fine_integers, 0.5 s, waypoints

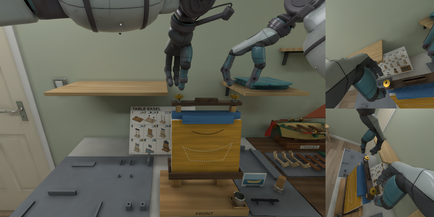R 764 -268 1297, 2 1 -100, 56 83 1, 38, tips 21 29 153, 33 87 154, 9 87 154. L 750 -49 1298, 1 0 -100, -95 -32 -1, 40, tips 22 -27 153, 34 -87 155, 9 -87 154. Base. Head 0 20. Camera 241 0 1389, 94 0 -34, 0 -100 0
76393,-26830,129747,9245,29893,171,3773,2135,2894,15296,3336,8666,15431,946,8749,15418,74964,-4935,129798,-25486,18303,-205,3956,2169,-2688,15281,3352,-8679,15465,893,-8688,15421,0,0,0,7,3503

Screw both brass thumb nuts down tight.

76447,-26816,129716,9241,29888,186,3794,2147,2867,15299,3333,8671,15428,943,8754,15414,74953,-4829,130007,-26481,16735,-168,3840,2169,-2888,15281,3351,-8711,15508,891,-8727,15476,8,33,10,-17,3513
